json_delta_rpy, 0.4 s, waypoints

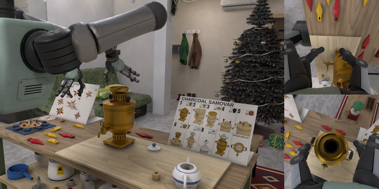R 620 -10 374, 60 23 -76, 41 -91 5, 119, tips 0 -69 145, 23 99 132, 0 68 147, -23 102 129. L 525 224 281, 0 -1 -100, 100 -5 0, 40, tips 0 30 145, 23 -100 131, 0 -28 146, -23 -100 131. Base. Camera -381 -818 536, 82 54 -19, 55 -83 1

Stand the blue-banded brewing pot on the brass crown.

{"right": {"position": {"x": -15.7, "y": -81.3, "z": 11.4}, "rotation": {"roll": -1.1, "pitch": 8.2, "yaw": -26.0}, "grip": 1.00, "thumb": {"thumb_x": 0.0, "thumb_y": -6.0, "thumb_z": 0.0}, "index": {"index_x": 0.0, "index_y": 4.0, "index_z": -3.6}, "middle": {"middle_x": 0.0, "middle_y": 6.0, "middle_z": 0.0}, "ring": {"ring_x": 0.0, "ring_y": 0.1, "ring_z": 0.4}}, "left": {"position": {"x": 0.2, "y": 0.1, "z": -0.1}, "thumb": {"thumb_x": 0.0, "thumb_y": -0.3, "thumb_z": 0.7}, "index": {"index_x": 0.0, "index_y": -2.5, "index_z": -2.4}, "middle": {"middle_x": 0.0, "middle_y": 0.2, "middle_z": -0.1}, "ring": {"ring_x": 0.0, "ring_y": -2.5, "ring_z": -2.4}}, "base": {"forward": 0.0, "left": -0.1, "turn_left": 0.0}}
